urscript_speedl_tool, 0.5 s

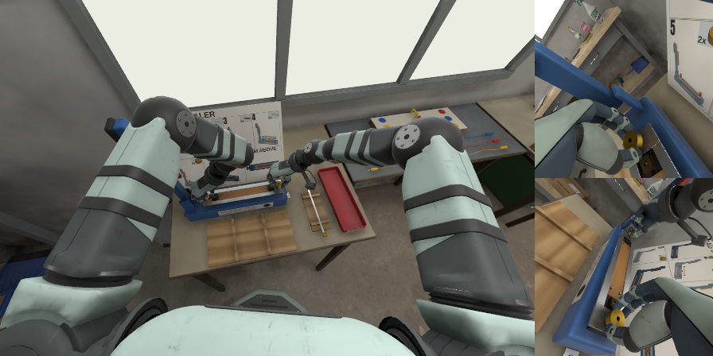R 39 650 396, 0 100 -1, -99 0 15, 17, tips 13 24 104, 20 53 105, 4 54 105, -8 35 48. L -209 650 348, -1 100 0, 94 1 34, 17, tips 10 -24 104, 19 -54 105, 6 -53 105, -8 -34 49. Base. Head 4 57. Camera 756, 0 84 54, 100 0 0

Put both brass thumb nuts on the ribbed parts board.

speedl(in_tool([-0.002, 0.000, -0.004, 0.00, -0.01, -1.37]), a=5) # right
rq_move(248) # right
set_thumb([0.000, 0.000, 0.000]) # right
set_index([0.000, 0.000, 0.000]) # right
set_middle([0.000, 0.000, 0.000]) # right
set_ring([0.000, 0.002, -0.002]) # right
speedl(in_tool([0.001, 0.000, -0.004, 0.01, 0.00, -1.36]), a=5) # left
rq_move(249) # left
set_thumb([0.002, 0.000, 0.000]) # left
set_index([-0.002, 0.002, -0.002]) # left
set_middle([-0.001, 0.002, -0.001]) # left
set_ring([0.000, -0.002, -0.002]) # left
set_base([0.000, 0.000, 0.000])
set_head([0.00, 0.00])
